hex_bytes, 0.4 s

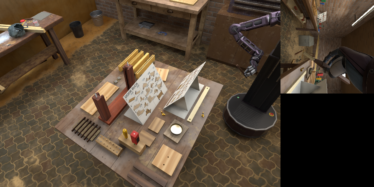R 725 1008 976, -79 54 -30, 10 -36 -93, 8, tips 8 31 102, 21 49 104, 1 52 105, -8 34 48, -16 30 49. Base. Camera 1232, -6 77 64, 100 8 0

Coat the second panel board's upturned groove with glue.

7FF7FC7FD800800800FFF800800800800800800800800800800800800800800800C418D5741
